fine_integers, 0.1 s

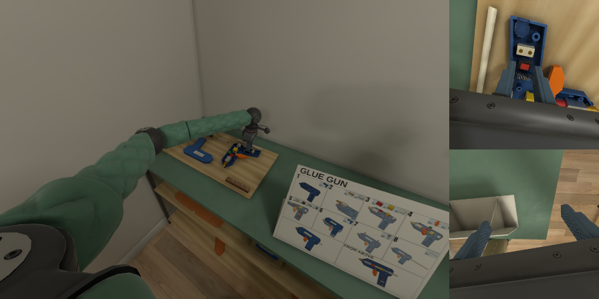R 645 -560 1167, 0 0 -100, 0 -100 0, 110. L 901 148 850, 0 -1 -100, -99 14 0, 27. Base. Head 20 40. Camera 144 25 1480, 71 26 -65, 34 -94 -1
64488,-56026,116738,-31402,-1,30,11000,90096,14802,85048,20572,-23682,44,2716,0,0,0,3474,6992

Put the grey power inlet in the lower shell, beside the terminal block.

64461,-56031,116751,-31409,0,34,11000,90545,16627,87517,20337,-23935,28,2716,0,0,0,3468,6993
